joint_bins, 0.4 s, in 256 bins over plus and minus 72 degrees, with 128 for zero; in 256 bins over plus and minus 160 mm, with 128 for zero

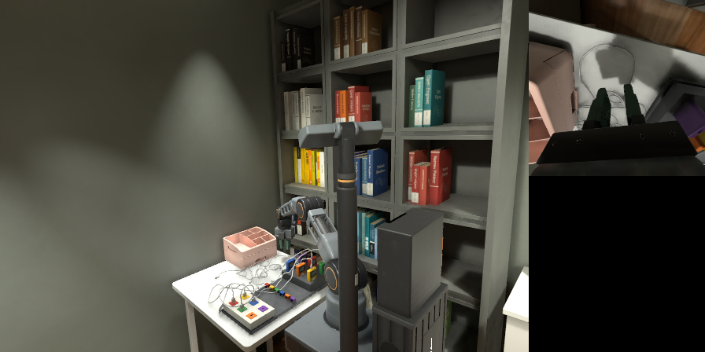R joints 24 50 64 0 66 44, 592 -241 91, 0 0 -100, -93 -37 0, 24. Torso joints 400. Base. Camera -495 832 762, 74 -65 -18, -67 -74 -6

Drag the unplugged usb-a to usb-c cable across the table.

122 110 147 128 126 134 65 128 128 128 128
